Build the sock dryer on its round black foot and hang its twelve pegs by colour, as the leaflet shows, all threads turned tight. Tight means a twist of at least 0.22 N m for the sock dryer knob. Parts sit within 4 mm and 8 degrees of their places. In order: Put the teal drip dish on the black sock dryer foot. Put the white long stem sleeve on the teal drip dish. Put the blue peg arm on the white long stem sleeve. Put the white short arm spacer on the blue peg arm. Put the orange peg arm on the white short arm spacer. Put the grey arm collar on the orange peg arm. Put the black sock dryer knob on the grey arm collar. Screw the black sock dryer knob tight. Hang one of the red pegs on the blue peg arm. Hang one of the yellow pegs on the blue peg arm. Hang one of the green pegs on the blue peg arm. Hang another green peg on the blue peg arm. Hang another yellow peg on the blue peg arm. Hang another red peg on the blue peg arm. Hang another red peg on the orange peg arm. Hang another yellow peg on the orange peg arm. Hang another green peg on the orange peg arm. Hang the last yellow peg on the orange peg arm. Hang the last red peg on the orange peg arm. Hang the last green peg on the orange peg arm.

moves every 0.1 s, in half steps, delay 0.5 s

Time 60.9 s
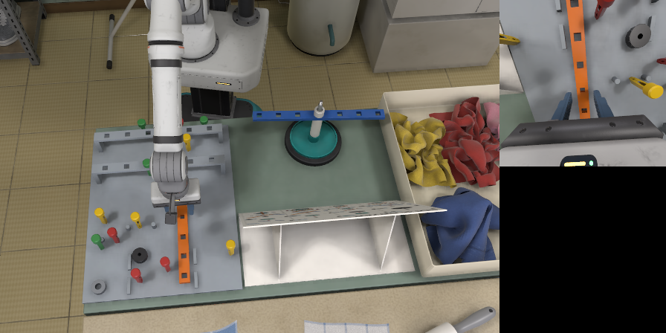C559 R456789388500600499400500490041e455680466

hold
hold
R500498500500500500460
hold
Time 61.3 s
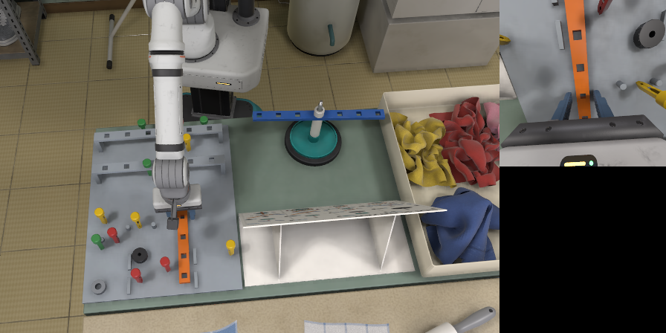C559 R456796387500600499400500490041e455683463

hold
hold
hold
hold
hold
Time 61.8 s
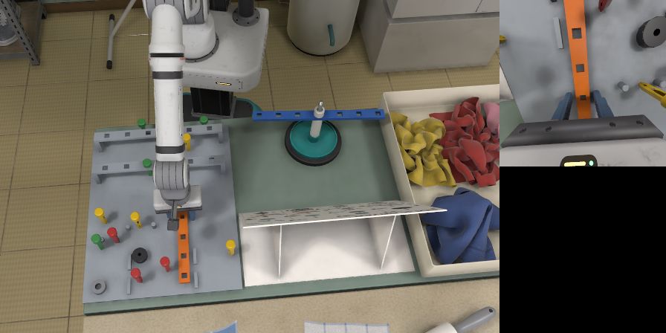C559 R456797387500600499400500490041e455683463

hold
R500486496
R502472486
R509464452
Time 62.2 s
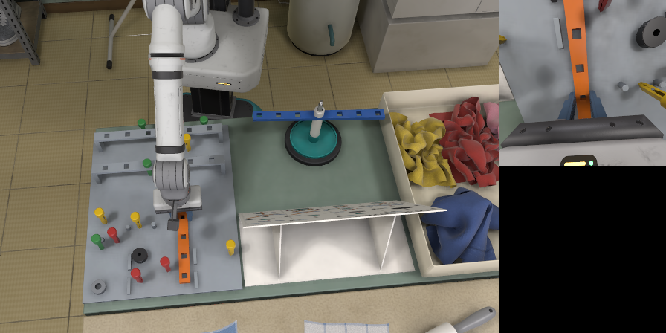C559 R456797387500600499400500490026e455683463

R517462420
R525450412
R529430434
R536418489
R539420541
R541430581
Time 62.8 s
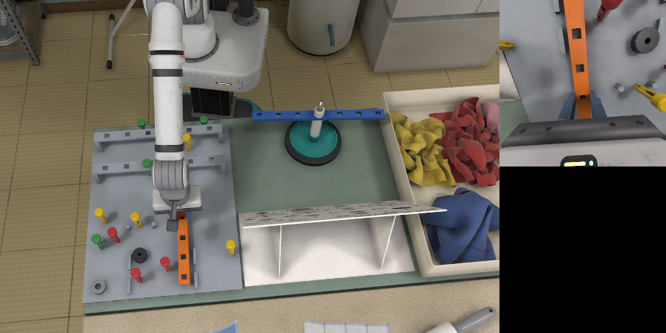C559 R456792384500600499400500490026e456684462

R543438595500502500500
R543448601
R545450601502502500500
R543450603502502500500
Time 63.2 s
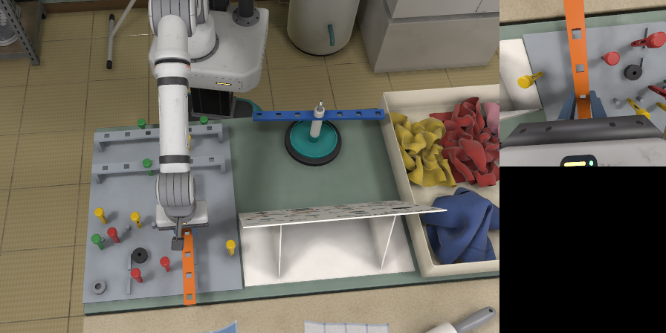C559 R462780371500600500400500490026e458688458

R543450601
R545452601502502500500
R549452601
R555456599502502498500
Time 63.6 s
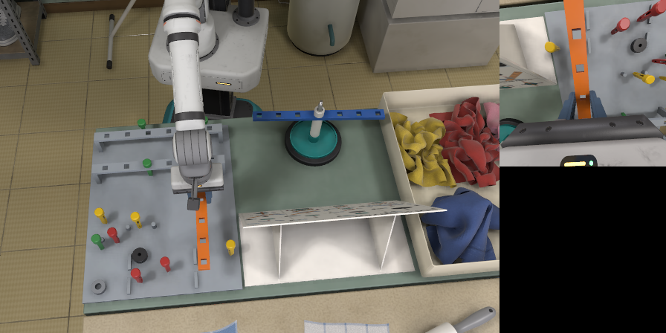C559 R471767389500600498400500491026e462673475

R561458595502502498500
R569464589
R581470583502502500500
R593480571
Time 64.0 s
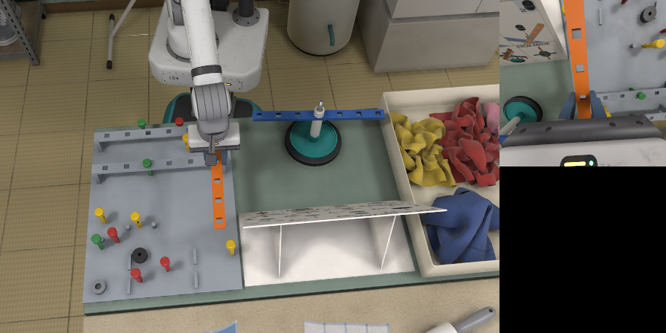C559 R479758406500600499400500492026e463662493

R605488557500504500500
R613500536
R618508524
R618508520502502498500
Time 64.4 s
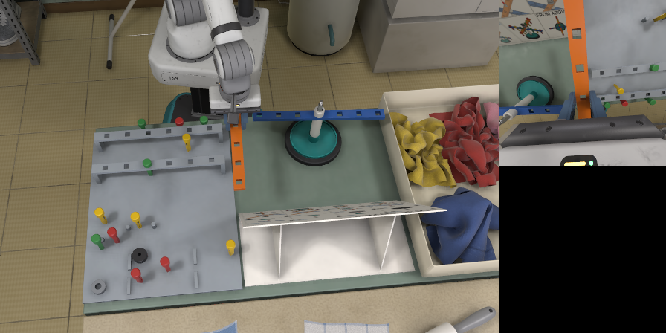C559 R490750426500600499400500493026e464656510

R618502522
R608494526
R592492525
R562500517
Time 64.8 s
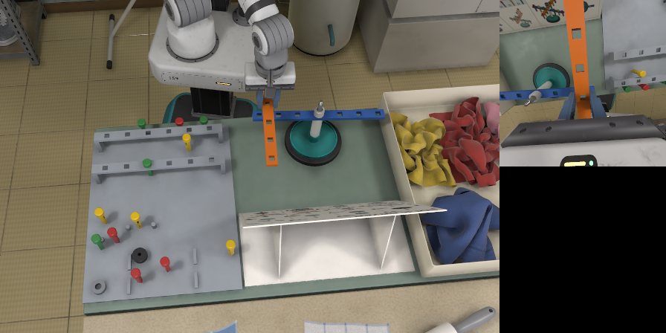C559 R512746440500600499400500496026e467655515

R532512510
hold
R502504500
R500500500500502500500
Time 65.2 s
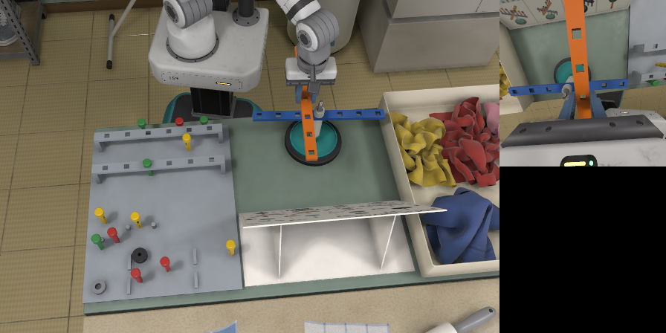C559 R535747445500600500400500497026e477658511

hold
R500500500500500500500
hold
hold
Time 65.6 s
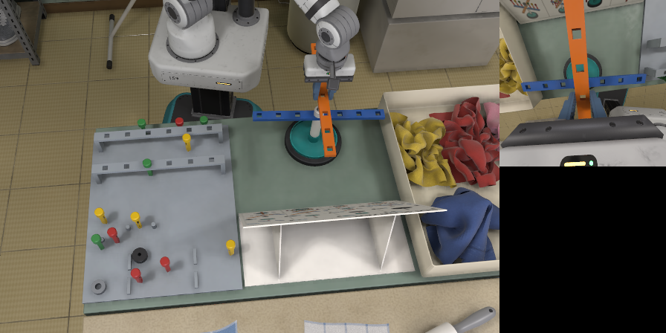C559 R544748447501600500400501497026e481659509

R500508500
R500518500
R498524502
R498522502498500500500
R500520500
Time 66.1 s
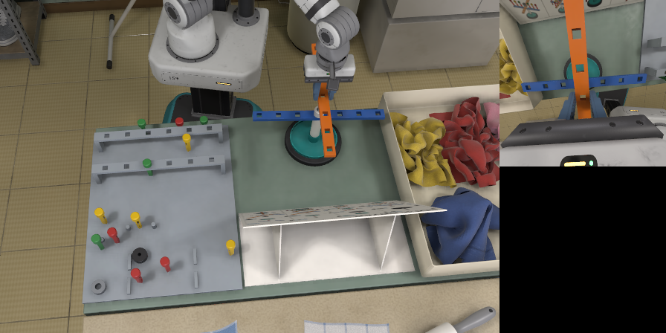C559 R544748447501600500400501497026e481659509

R500520500
R500522500
R500520500
R500518500
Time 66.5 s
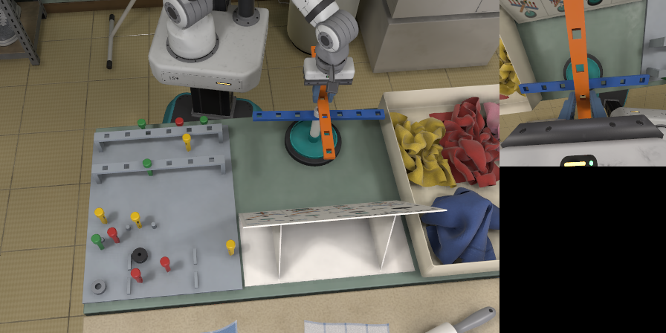C559 R544750447501600500400501497026e482660509

R500518500
R500516500
R500514500
R500508500
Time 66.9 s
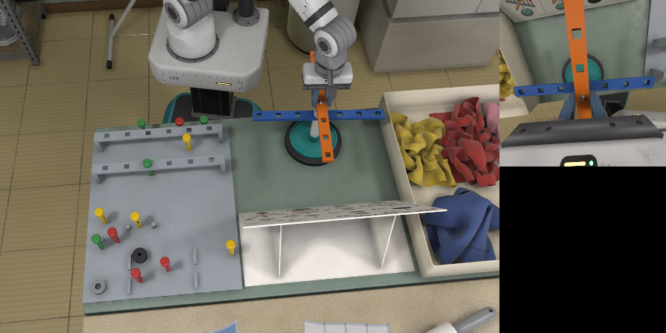C559 R544756447501600499400501497026e483660508

hold
R500500500
hold
hold
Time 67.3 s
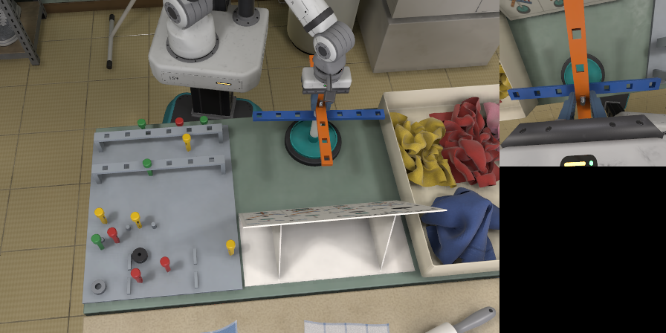C559 R544759447501600499400501497026e484661507

R500500500500500500512
hold
hold
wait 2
R500500500
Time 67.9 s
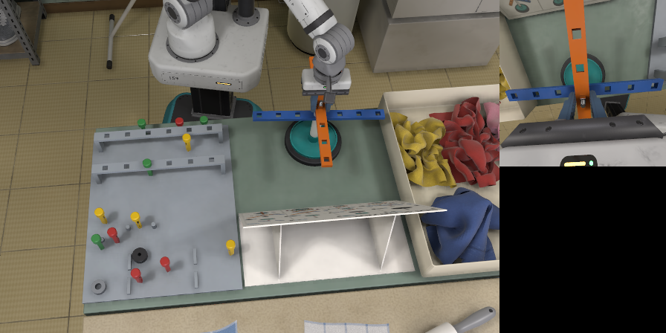C559 R544760447501600499400501497026e484661506

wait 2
R500484500
R498464498
R490434492
R478418482500500500511
R453430463498500500500
R429460447496500500500
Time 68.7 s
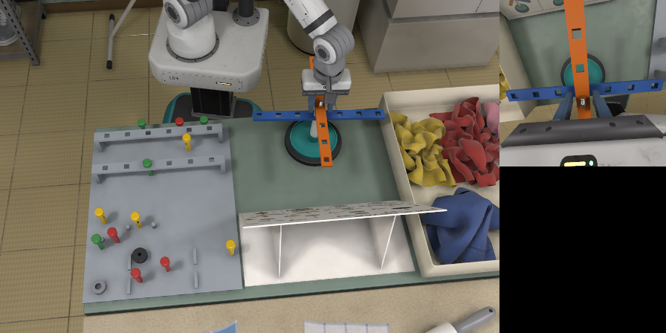C559 R544760447501600499400501497038e484661506

R413494435496500500500
R411516433494498500500
R411532435
R411536435494498502500
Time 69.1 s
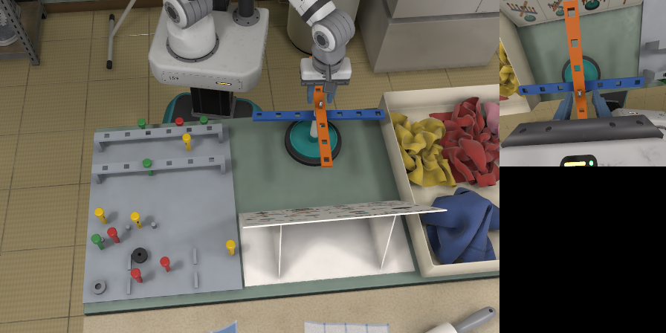C559 R541747445501600499400501497042e481659509

R411538435494498502500
R413538435494498500500
R413538435494500500500
R411536435494500500500
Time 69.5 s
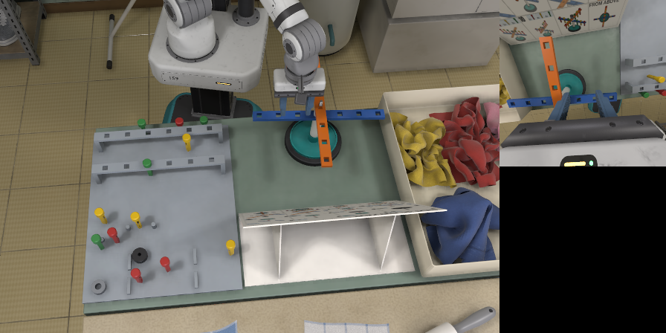C559 R524746432501600496400501496049e474658508

R411534435494498502500
R411532435494498502500
R411532433494498500500
R411532433494500500500
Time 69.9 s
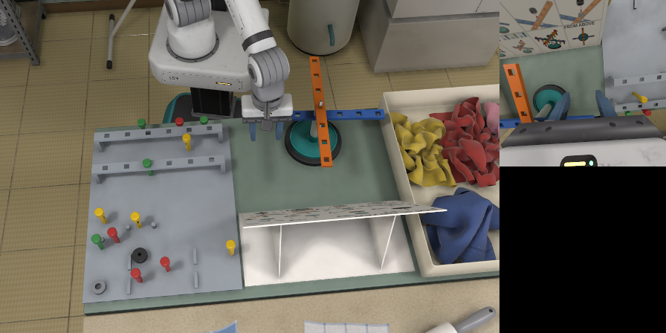C559 R508753421501600493400501495049e471659502

R411530433494500500500
R413528433494500500500
R411528431494498500500
R411528431494498500500
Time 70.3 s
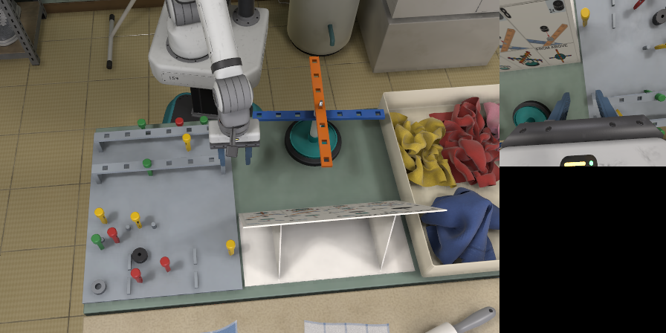C559 R488761406501599489400500494049e467662494

R411526431494500502500
R411524433494500502500
R411524431494498500500
R411524431494498500500
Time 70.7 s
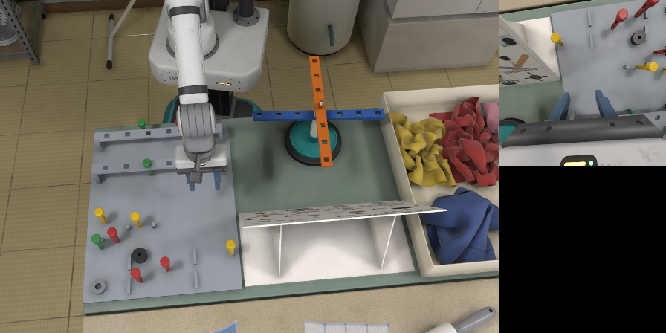C559 R470767392501599485400501494049e461666484

R411524431494500500500
R411522431494500500500
R411522431494498500500
R411524431494498500500
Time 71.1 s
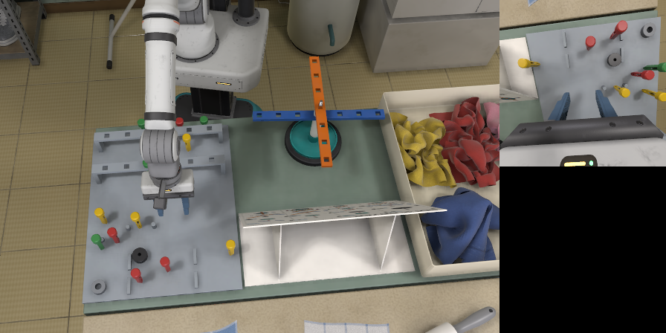C559 R451772378501598482400500493049e454673474

R411526431494500500500
R413526431494500500500
R423526437
R437524447496498500500
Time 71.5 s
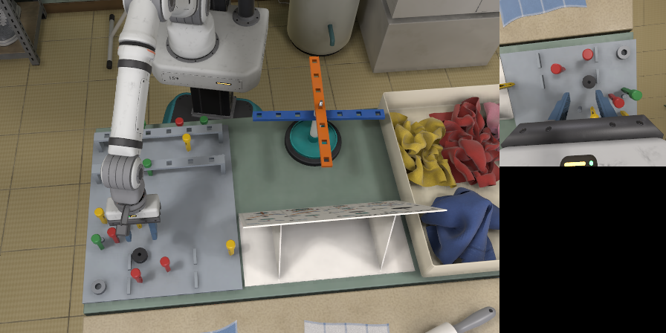C559 R433777364502598479400500492049e446683463

R463524465
R484524480
R498514492
hold
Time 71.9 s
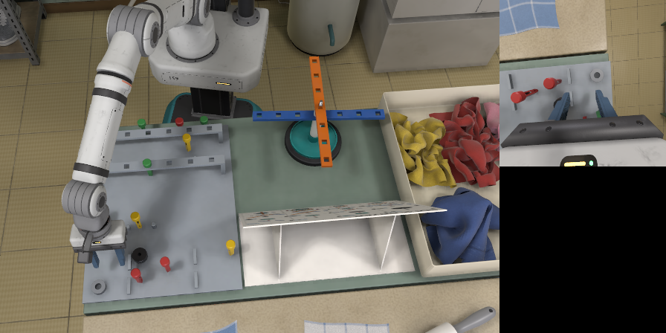C559 R417782352502597476400500491049e436698453

hold
hold
R502500500
hold
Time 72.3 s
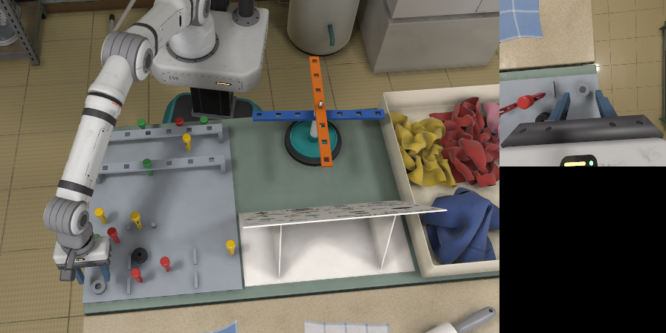C559 R408787344502597474400500490049e431711447

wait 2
R500510498498500500500
R500520496
R500532494
R502534492
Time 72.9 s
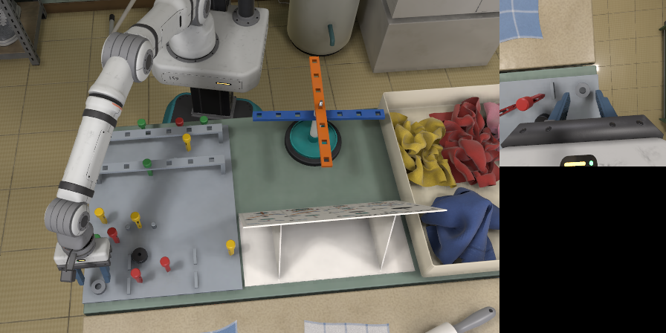C559 R408788344502597474400500490049e431712447

R502530492
R502520494
R500508498
hold
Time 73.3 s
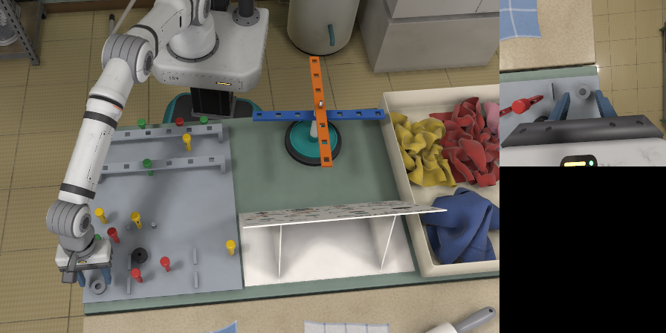C559 R408790343502596473400500490049e431713446

hold
R500500500500502502460
R500500500500502502460
R500500500500500500460
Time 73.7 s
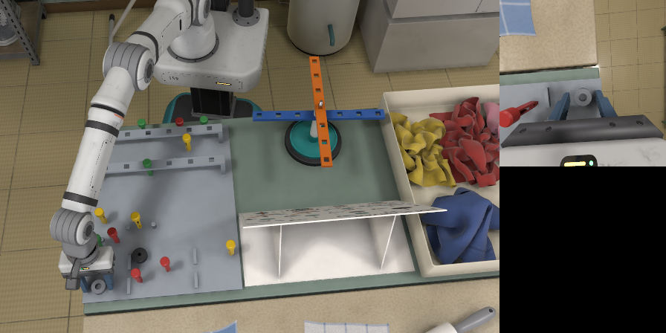C559 R409796342502596474400500490049e431717444

hold
hold
hold
R500498502500500500460
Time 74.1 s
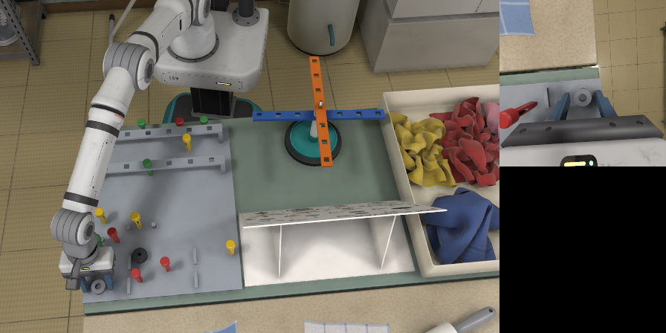C559 R409796342501596473400499491049e431717444

R500498502500500500466
hold
R500500500
hold
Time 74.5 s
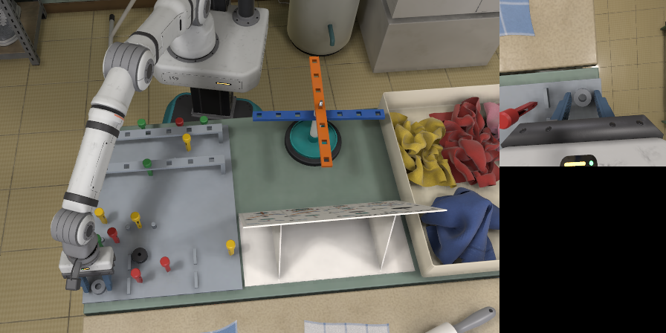C559 R409796342502596473400499491038e431717444

hold
hold
R504484504
R510470512
R533458536
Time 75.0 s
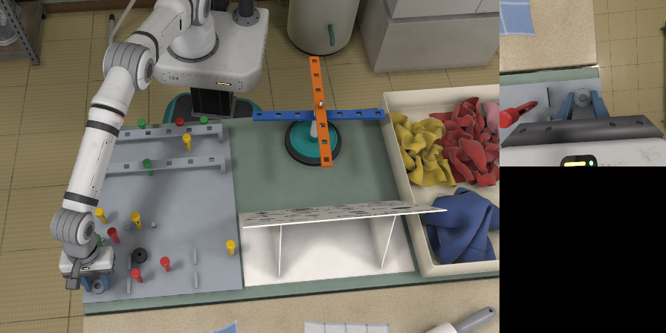C559 R409796342502596473400499491032e431717444

R557456561
R575456575
R581460577500500500500
R585466573
R589466573
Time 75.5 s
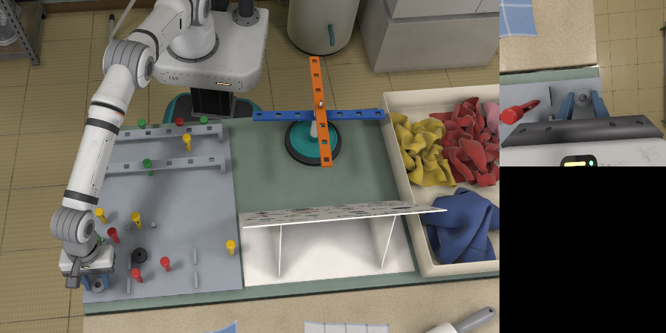C559 R409793343502596473400499491032e431714445

R589466571
R589468571
R589468569
R589468571
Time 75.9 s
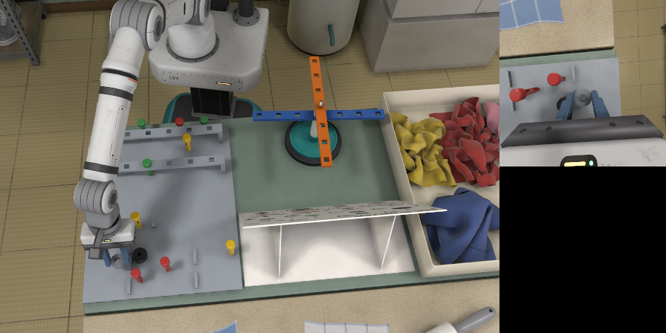C559 R423785356501596472400499491032e439693456

R589468571
R589468571
R589468569
R589468569
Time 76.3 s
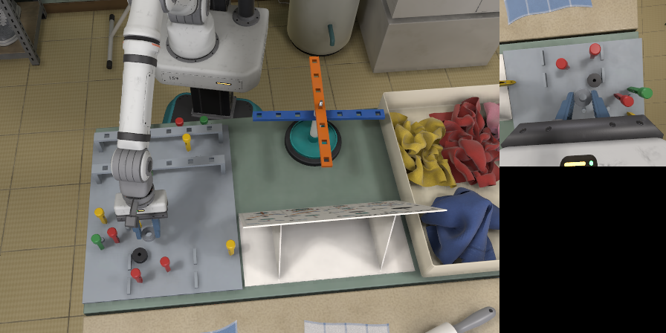C559 R441779370502596472400499491032e448679468

R589468569
R589468569
R589468571
R589468569
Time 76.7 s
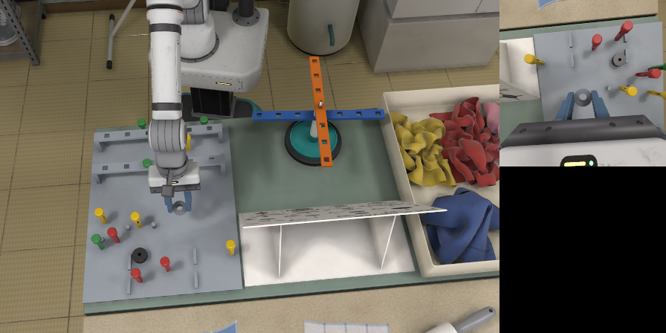C559 R457773383502596472400499491032e456669480

R589466569
R589464567
R589464569
R589464567
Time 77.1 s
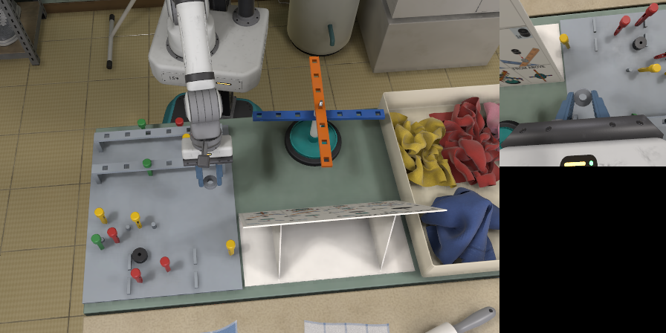C559 R477766398502596472400499491032e462662493

R591466567
R591466567
R593470567
R593474567
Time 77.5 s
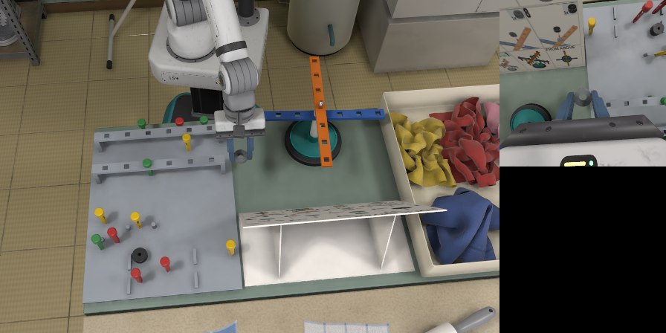C559 R496759412502596473400499491032e466658505

R595476565
R593478563
R585482559500500498500
R573488551
